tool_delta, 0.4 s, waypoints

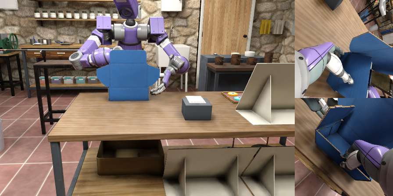R -129 372 1441, 0 99 11, 28 11 -95, 0, tips 15 39 124, 21 52 125, 4 49 124, -12 45 121. L 19 330 1369, -96 25 -8, -23 -65 73, 92, tips 15 7 124, 21 -100 125, 4 -100 125, -12 -100 121. Base. Camera 416, 0 29 96, 100 -1 0

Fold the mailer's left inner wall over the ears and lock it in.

R500498507501500500500t501527487i499480490m501496498r501497499 L499501516528482505499t501499500i500500500m500500500r500500500 B500500500
